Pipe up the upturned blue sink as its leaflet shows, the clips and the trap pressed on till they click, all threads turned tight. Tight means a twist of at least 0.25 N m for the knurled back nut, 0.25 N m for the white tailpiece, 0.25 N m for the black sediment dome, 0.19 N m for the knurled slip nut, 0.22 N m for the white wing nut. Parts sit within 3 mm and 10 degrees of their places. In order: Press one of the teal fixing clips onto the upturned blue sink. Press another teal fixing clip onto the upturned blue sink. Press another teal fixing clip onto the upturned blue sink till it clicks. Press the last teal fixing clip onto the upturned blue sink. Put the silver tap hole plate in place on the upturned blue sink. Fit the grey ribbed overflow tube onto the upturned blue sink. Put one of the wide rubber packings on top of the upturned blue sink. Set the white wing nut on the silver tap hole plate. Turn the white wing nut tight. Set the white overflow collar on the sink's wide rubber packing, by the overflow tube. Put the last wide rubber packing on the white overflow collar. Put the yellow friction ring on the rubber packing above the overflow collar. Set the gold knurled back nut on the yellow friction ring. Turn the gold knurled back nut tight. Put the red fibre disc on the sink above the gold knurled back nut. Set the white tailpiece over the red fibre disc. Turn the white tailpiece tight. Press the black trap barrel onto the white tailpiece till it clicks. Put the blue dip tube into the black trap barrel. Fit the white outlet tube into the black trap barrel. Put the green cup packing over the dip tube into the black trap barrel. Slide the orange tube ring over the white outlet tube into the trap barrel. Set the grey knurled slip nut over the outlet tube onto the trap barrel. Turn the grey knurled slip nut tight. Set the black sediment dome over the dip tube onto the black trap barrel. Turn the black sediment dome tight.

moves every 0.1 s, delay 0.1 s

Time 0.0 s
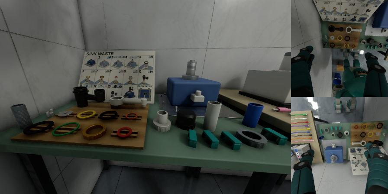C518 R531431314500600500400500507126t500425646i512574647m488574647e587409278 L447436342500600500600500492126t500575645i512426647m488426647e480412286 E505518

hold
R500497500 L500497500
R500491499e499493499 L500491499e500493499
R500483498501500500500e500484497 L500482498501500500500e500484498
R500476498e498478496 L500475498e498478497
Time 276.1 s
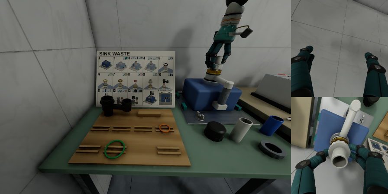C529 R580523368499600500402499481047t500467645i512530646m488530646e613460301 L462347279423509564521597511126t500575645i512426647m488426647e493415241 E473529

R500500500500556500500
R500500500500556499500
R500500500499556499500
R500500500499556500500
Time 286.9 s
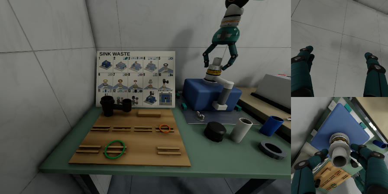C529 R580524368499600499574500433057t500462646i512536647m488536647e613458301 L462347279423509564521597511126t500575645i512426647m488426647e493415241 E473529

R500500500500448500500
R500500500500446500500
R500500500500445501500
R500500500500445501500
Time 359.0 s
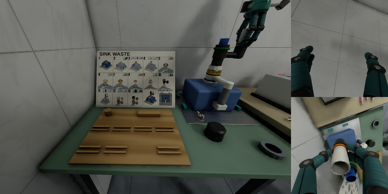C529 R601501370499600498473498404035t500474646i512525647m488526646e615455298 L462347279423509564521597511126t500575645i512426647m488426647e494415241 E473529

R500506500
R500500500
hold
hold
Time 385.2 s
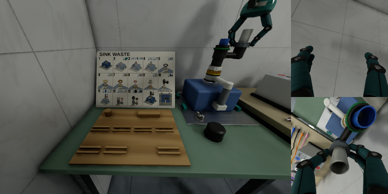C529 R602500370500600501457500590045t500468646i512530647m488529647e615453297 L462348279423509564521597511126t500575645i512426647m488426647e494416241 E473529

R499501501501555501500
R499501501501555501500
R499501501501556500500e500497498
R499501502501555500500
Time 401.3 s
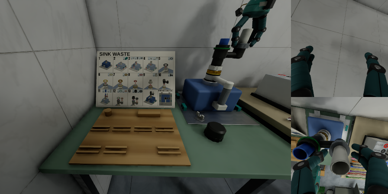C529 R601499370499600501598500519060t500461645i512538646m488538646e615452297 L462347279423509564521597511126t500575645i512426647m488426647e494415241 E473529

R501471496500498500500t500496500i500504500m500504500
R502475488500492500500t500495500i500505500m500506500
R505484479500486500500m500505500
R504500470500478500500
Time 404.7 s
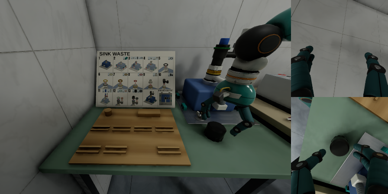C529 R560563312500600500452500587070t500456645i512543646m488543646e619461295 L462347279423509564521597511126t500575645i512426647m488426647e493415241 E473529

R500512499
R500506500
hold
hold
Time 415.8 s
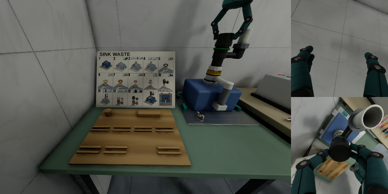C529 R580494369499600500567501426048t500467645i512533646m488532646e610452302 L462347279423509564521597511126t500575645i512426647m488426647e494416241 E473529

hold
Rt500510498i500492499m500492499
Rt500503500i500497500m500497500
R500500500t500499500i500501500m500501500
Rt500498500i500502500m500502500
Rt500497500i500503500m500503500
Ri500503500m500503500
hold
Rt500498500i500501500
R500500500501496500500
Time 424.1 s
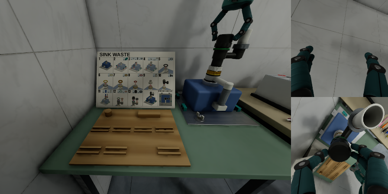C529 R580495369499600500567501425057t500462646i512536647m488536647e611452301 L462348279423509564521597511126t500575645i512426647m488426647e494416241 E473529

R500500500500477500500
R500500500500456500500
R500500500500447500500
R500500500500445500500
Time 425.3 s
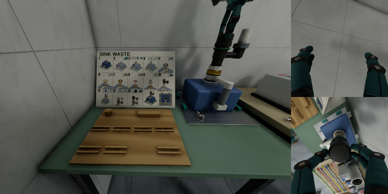C529 R580494369499600500520500598057t500462646i512536647m488537647e610452302 L462347279423509564521597511126t500575645i512426647m488426647e494415240 E473529

R500500500500445500500
R500500500500445500500
R500500500500444500500e501498500
R500500500500444500500
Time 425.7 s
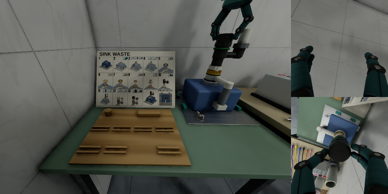C529 R580494369499600500433499574057t500462646i512536647m488537647e610453302 L462347279423509564521597511126t500575645i512426647m488426647e494415240 E473529

R500500500500445500500
R500501500500445500500
R500500500500444500500
R500500500500444500500
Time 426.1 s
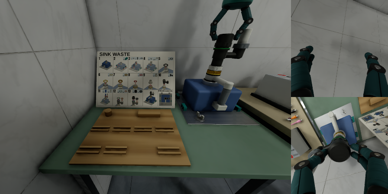C529 R580495369499600500401499511057t500462646i512536647m488537647e610453302 L462348279423509564521597511126t500575645i512426647m488426647e494416240 E473529

R499500500500445500500
R500500500500444500500
R500500500500444500500e501497500
R500500500500445500500
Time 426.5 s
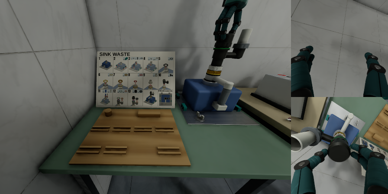C529 R580495369499600500425499433057t500462646i512536647m488537647e610453302 L462347279423509564521597511126t500575645i512426647m488426647e494416240 E473529

R500499500500445500500
R500500500500448500500t500504500i500496500m500496500
R500501500500468501500t500505500i500495500m500495500
R500500500500488500500t500505500i500495500m500495500
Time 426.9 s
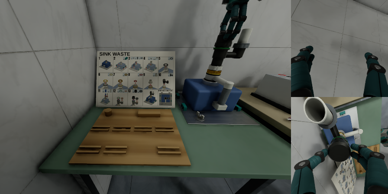C529 R580495369499600500486500401052t500465646i512533647m488533647e610453302 L462347279423509564521597511126t500575645i512426647m488426647e494415240 E473529

R500500500500498500500t500499500i500495500m500495500
Rt500502500i500498500m500498500
Rt500508498i500495499m500495499
Rt500514497i500492498m500492498
Rt500515497i500490498m500490498
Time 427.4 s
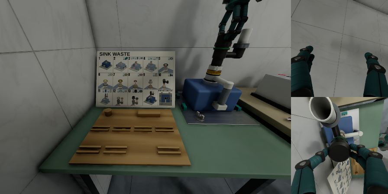C529 R580495369499600500486500401050t500465645i512532647m488532647e610453302 L462347279423509564521597511126t500575645i512426647m488426647e494415240 E473529

R500499500500504500500t500515497i500490498m500490498
R500499500500523500500
R500500500500544500500
R500500500500553500500
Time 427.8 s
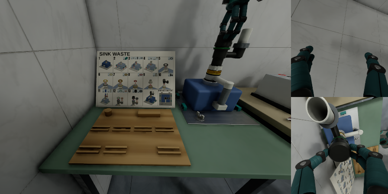C529 R580495369499600500463499407048t500466645i512532647m488532646e610453302 L462347279423509564521597511126t500575645i512426647m488426647e494415240 E473529

R500500500500555500500
R499500500500556500500e501496500
R499500500500556500500
R499500500500556500500
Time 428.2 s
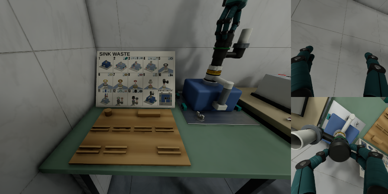C529 R580495369499600500407499464048t500466645i512532647m488532646e610453302 L462347279423509564521597511126t500575645i512426647m488426647e494415240 E473529

R500500500500555500500
R499500500500555500500
R499500500500555500500
R499500500500555500500
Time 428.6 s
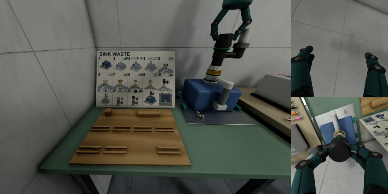C529 R580495369499600500410499544048t500466645i512532647m488532646e611453302 L462347279423509564521597511126t500575645i512426647m488426647e494415240 E473529

R499500500500556501500
R499500500500556501500e501497500
R500500500500556500500
R500500500500555500500
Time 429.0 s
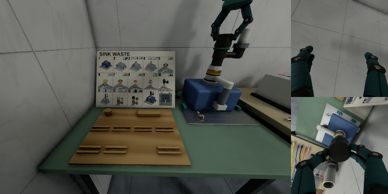C529 R580495369499600500473500596048t500466645i512532647m488532646e610452302 L462347279423509564521597511126t500575645i512426647m488426647e494415240 E473529

R500500500500555500500
R500500501500556500500
R500500501500556500500
R500500500500556500500e501497499
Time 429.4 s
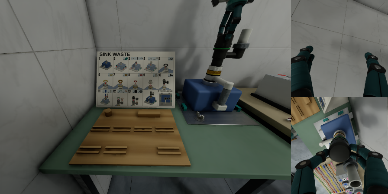C529 R580495369499600500552501585048t500466645i512532647m488532646e610453302 L462348279423509564521597511126t500575645i512426647m488426647e494416240 E473529

R500500500500555500500 Le497499501
R500500500500556499500
R500500500500556499500
R500500500500556500500
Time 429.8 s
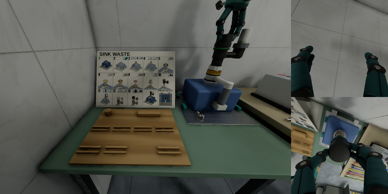C529 R580495369499600500598501518048t500466645i512532647m488532646e610452302 L462348279423509564521597510126t500575645i512426647m488426647e493415241 E473529

R500500500500555500500e500497500
R500500500500555500500
R500500500500552500500
R500500500500533500500
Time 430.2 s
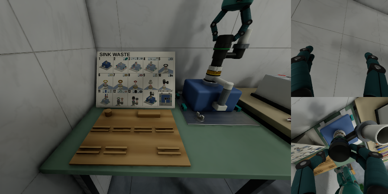C529 R580496369499600500580501441048t500466645i512532647m488532646e611452301 L462348279423509564521597511126t500575645i512426647m488426647e494416241 E473529

R500500500500512500500
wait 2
Rt500510498i500492498m500492498
Rt500503500i500497500m500497500
Rt500499500i500501500m500501500
Rt500498500i500502500m500502500
Rt500497500i500503500m500503500
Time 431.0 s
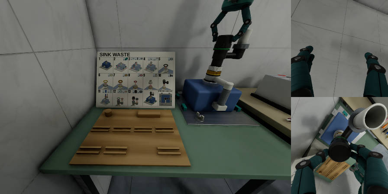C529 R580496369499600500567501426054t500463646i512535647m488535647e611452301 L462348279423509564521597511126t500575645i512426647m488426647e494416241 E473529

Rt500497500i500503500m500503500
Rt500498500
Ri500502500m500502500
R500500500500496500500
R500500500500477500500
R500500500500457500500
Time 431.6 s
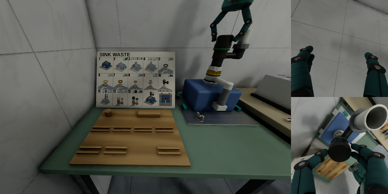C529 R580496369499600500577501437058t500462646i512537647m488537647e611452301 L462348279423509564521597511126t500575645i512426647m488426647e494416241 E473529

R500500500500448500500
R500500500500446500500e500498500
R500500500500445500500
R500499500501445500500
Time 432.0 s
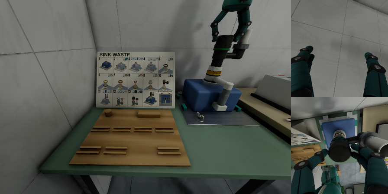C529 R580496369499600500599501511058t500462646i512537647m488537647e610452302 L462348279423509564521597511126t500575645i512426647m488426647e494416241 E473529

R500501500501445500500
R500500501500445500500
R500500500500445500500
R500500500500445500500
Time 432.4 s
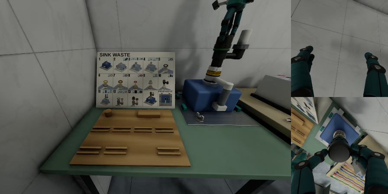C529 R580496369499600500559501581058t500462646i512537647m488537647e610453302 L462348279423509564521597511126t500575645i512426647m488426647e494416241 E473529

R501499500500445500500
R500500500500446500500e501498500
R500500500500446500500
R500499500500445500500
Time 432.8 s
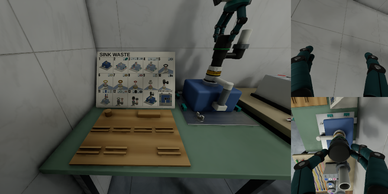C529 R580496369499600500482500598058t500462646i512537647m488537647e610453302 L462348279423509564521597510126t500575645i512426647m488426647e494416241 E473529

R500499500500445500500
R500501500500445500500
R500501500500446500500
R500500500500450500500t500504500i500496500m500496500
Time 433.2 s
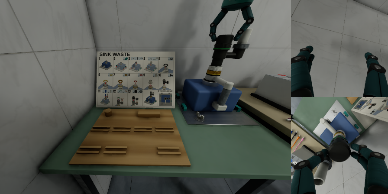C529 R580496369499600500416499553058t500462646i512537647m488537647e610453302 L462348279423509564521597511126t500575645i512426647m488426647e494416241 E473529

R500500500500468500500t500505500i500495500m500495500
R500500500500488500500t500505500i500495500m500495500
Rt500499500i500495500m500495500
Rt500501500i500499500m500499500
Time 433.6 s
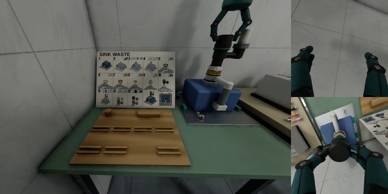C529 R580496369499600500404499527052t500464646i512533647m488532647e610454302 L462348279423509564521597511126t500575645i512426647m488426647e494416241 E473529

Rt500517496i500489498m500489498
Rt500532489i500478494m500478494
Rt500542481i500469489m500470489
R499500500500504500500t500540482m500470489
R499499500500522500500t500540482i500468489m500468489
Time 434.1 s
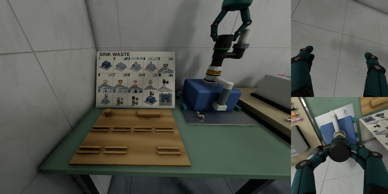C529 R580496369499600500404499528047t500468645i512531646m488531646e610454302 L462348279423509564521597511126t500575645i512426647m488426647e494416241 E473529

R499499500500541500500e501497500
R500499500500550500500
R500500500500552500500
R499502500500552500500
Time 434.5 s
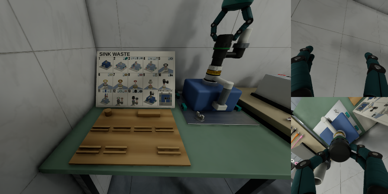C529 R580495369499600500436500577046t500468645i512531646m488531646e611453302 L462347279423509564521597511126t500575645i512426647m488426647e494415241 E473529

R499505501500553500500
R500508501500552500500
R500511501500552500500e502498500
R500513501499552500500
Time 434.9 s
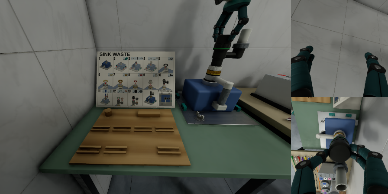C529 R580496369499600501510499600046t500468644i512532646m488531646e611452301 L462347279423509564521597511126t500575645i512426647m488426647e494416241 E473529

R500515501499552500500
R500516501499552500500
R501515502498550500500
R501515502498537500500
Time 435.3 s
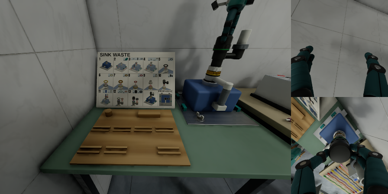C529 R580497369499600502577500564046t500468644i512532646m488531646e611453302 L462348279423509564521597511126t500575645i512426647m488426647e494416242 E473529

R501515502498522500500
R501515502499515500500
R501515502499513500500
R501515502498513500500
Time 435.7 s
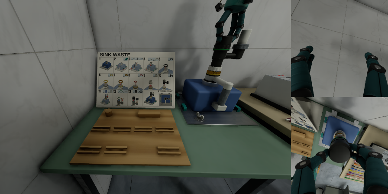C529 R580497369499600502594500534046t500468644i512531646m488531646e611453301 L462348279423509564521597511126t500575645i512426647m488426647e494416242 E473529

R501515502498514500500
R501515502498514500500
R501515502498513500500
R501515502499513500500
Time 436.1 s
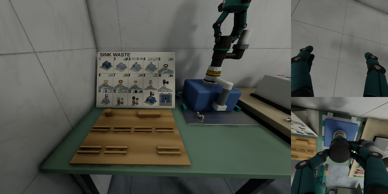C529 R580497369499600501599501514046t500468644i512532646m488531646e611453302 L462348279423509564521597511126t500575645i512426647m488426647e494416241 E473529

R501515502499514500500
R501515502498514500500
R501515502498514500500
R501502502500497500500 L501501504
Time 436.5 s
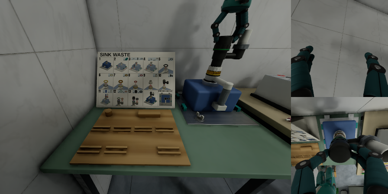C529 R580497369500600501600500495046t500468644i512532646m488531646e611453302 L462348279423509564521597511126t500575645i512426647m488426647e494416241 E473529

hold
hold
hold
hold
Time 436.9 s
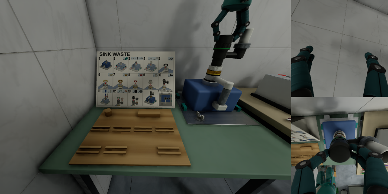C529 R580496369500600501600500500046t500468644i512532646m488531646e611453301 L462348279423509564521597511126t500575645i512426647m488426647e494416241 E473529

R500501501500501500500
R500499501500503500500
R499499501500504501500
R499499501500504501500
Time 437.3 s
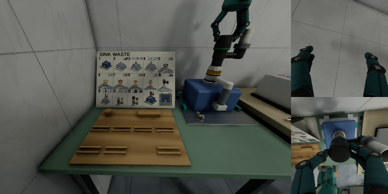C529 R580496369500600501600500496046t500468644i512532646m488531646e611453301 L462348279423509564521597511126t500575645i512426647m488426647e494416241 E473529

hold
hold
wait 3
R498500500500501500500
R497500500
